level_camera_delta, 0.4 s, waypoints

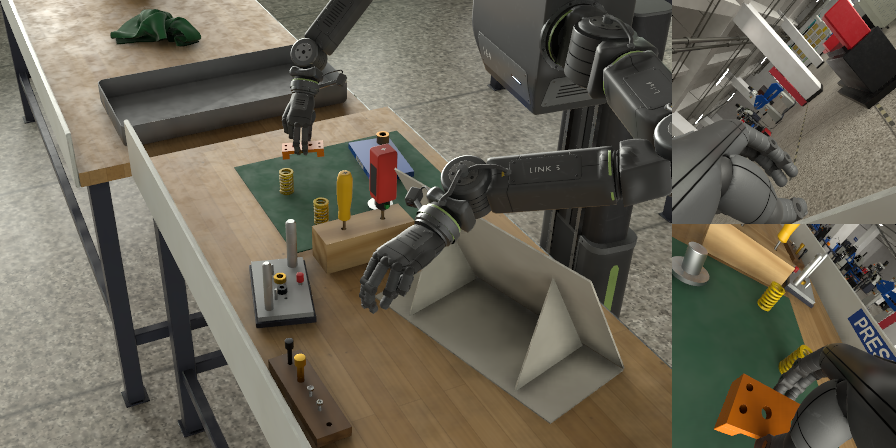R -78 1036 1839, -1 100 -3, -23 -3 -97, 36, tips 12 12 105, 20 59 105, 5 63 105, -8 35 47, -18 35 43. L 52 798 986, -31 90 -30, 65 43 62, 18, tips 13 -24 105, 20 -55 106, 5 -55 106, -8 -34 55, -18 -33 50. Base. Camera 1093, 0 56 83, 100 1 0

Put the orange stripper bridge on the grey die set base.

R493477489500504500485t502532491i498484495m499487496r500499500l500500500 L500500500500500500501t500501500m500500500r500500500l500500500 B500500500
